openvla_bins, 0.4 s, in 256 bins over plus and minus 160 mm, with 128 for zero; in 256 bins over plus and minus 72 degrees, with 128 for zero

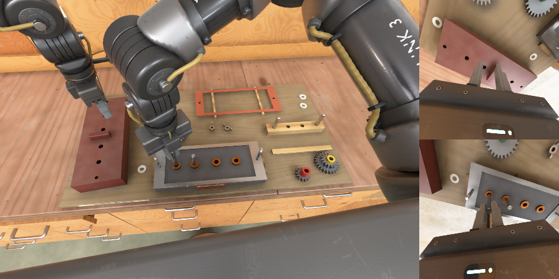R -99 35 500, 0 54 84, 83 -47 31, 11. L -306 -87 560, 0 55 84, 50 72 -48, 26. Base. Head -9 57. Camera 565, 0 -55 -84

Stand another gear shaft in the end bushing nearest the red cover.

128 132 135 128 128 128 0 128 128 128 128 128 128 61 128 128 128 128 128
